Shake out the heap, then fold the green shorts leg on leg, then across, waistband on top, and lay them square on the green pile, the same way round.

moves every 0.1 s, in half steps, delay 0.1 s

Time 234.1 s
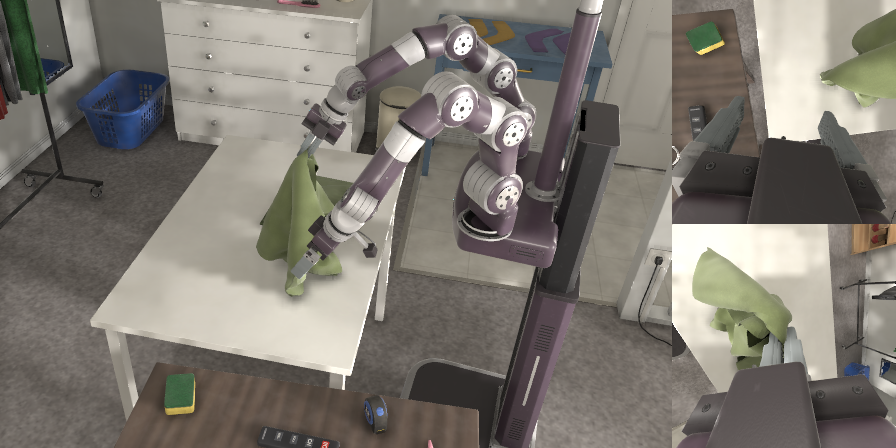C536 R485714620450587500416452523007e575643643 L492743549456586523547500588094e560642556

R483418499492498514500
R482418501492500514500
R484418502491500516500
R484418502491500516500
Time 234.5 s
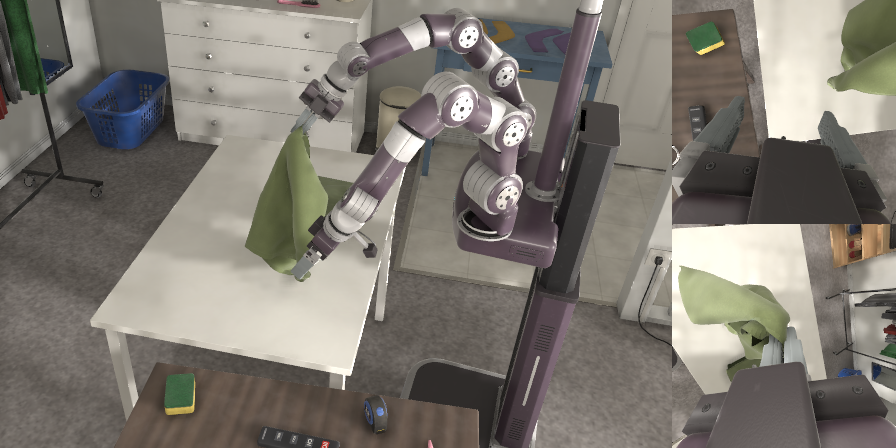C536 R480698620442582495420445525007e578639646 L492743549456586523547500588094e560642556

R484416502491500516500
R486418503492500514500
R486420503492500514500
R488434502493500512500
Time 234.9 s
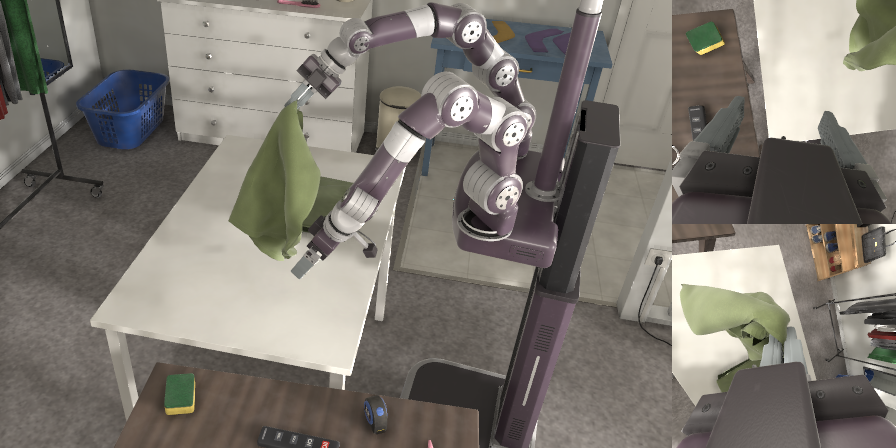C536 R476681620435575490426439529007e580637648 L492743549456586523547500588094e560642556

R492448503496500509500
R497472503498500506500
hold
R504496502
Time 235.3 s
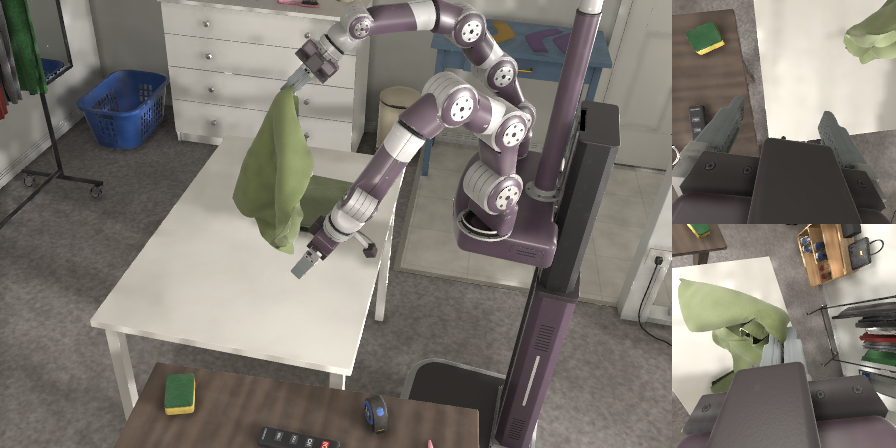C536 R474673620431572488429437530007e580637648 L492743549456586523547500588094e560642556

hold
hold
hold
hold
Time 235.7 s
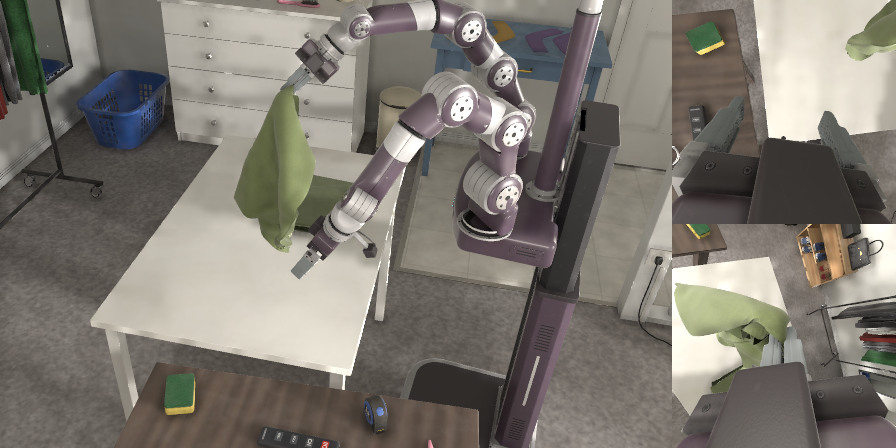C536 R474673620431572488429437530007e580637648 L492743549456586523547500588094e560642556

R506496502
R506496502499500502500
hold
hold
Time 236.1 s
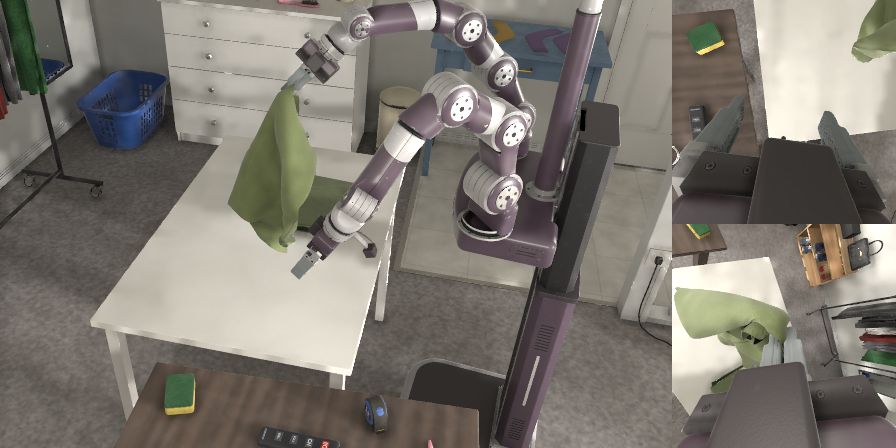C536 R475673620431571488429436530007e581636648 L492743549456586523547500588094e560642556

hold
hold
hold
hold
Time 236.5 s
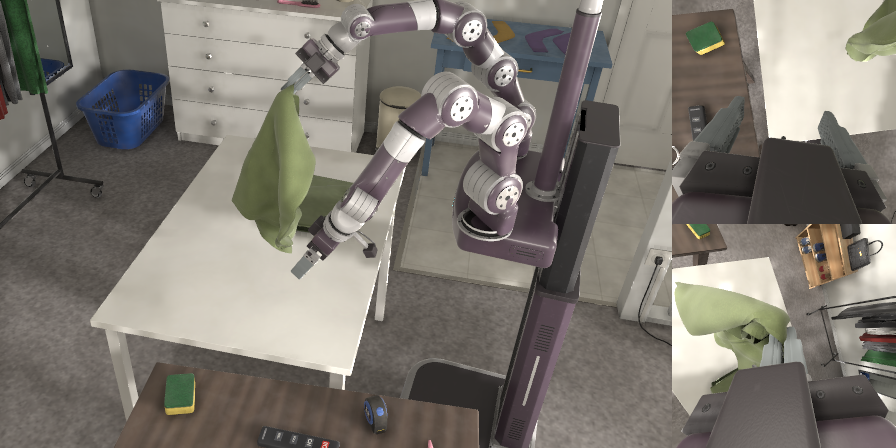C536 R475673620431571488429436530007e581636648 L492743549456586523547500588094e560642556

hold
hold
hold
hold
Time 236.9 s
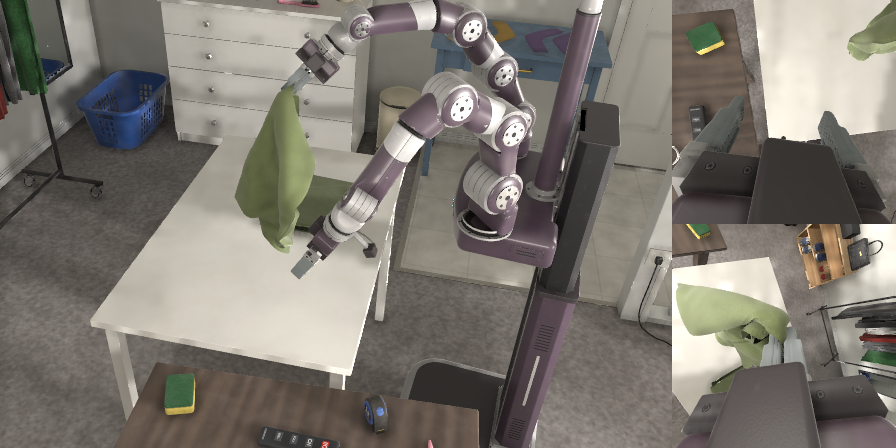C536 R475673620431571488429436530007e581636648 L492743549456586523547500588094e560642556

hold
hold
hold
hold
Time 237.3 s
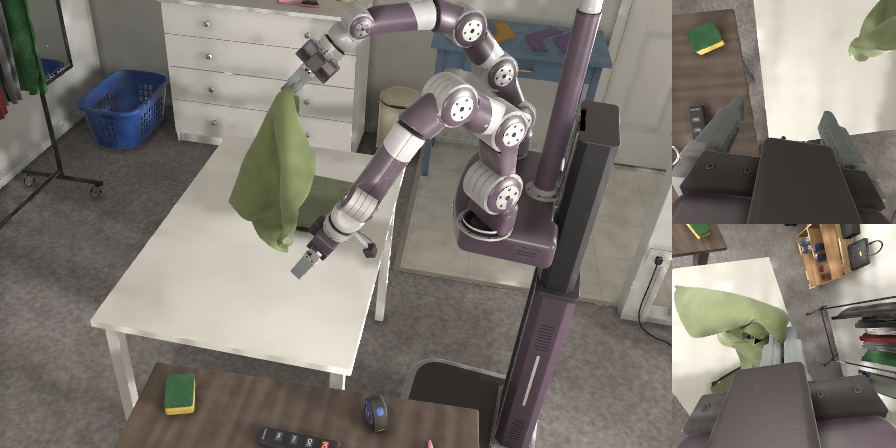C536 R475673620431571488429436530007e581636648 L492743549456586523547500588094e560642556

hold
hold
hold
hold
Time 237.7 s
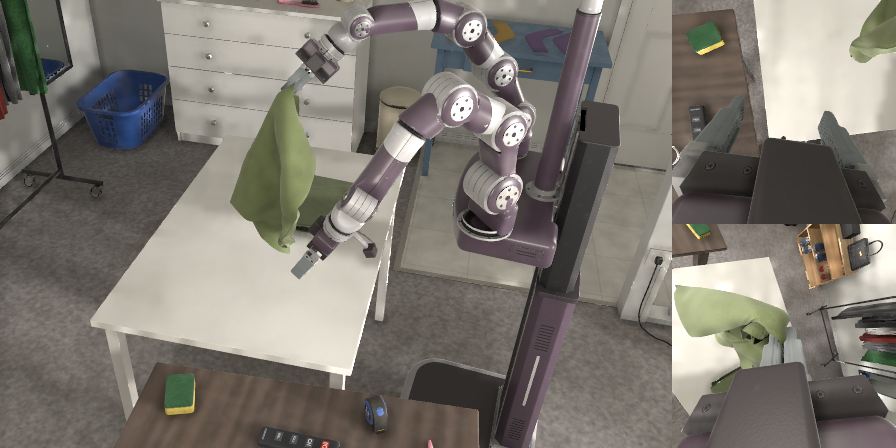C536 R475673620431571488429436530007e581636648 L492743549456586523547500588094e560642556

hold
hold
hold
hold
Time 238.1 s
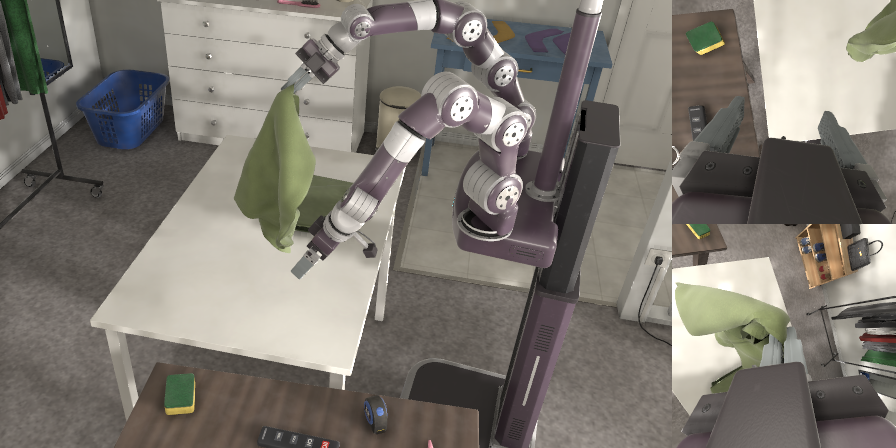C536 R475673620431571488429436530007e581636648 L492743549456586523547500588094e560642556

hold
hold
hold
hold
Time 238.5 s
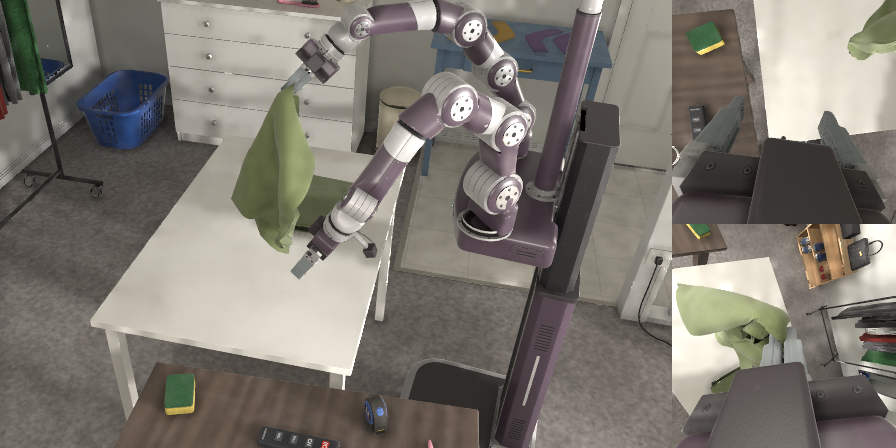C536 R475673620431571488429436530007e581636648 L492743549456586523547500588094e560642556

hold
hold
hold
hold
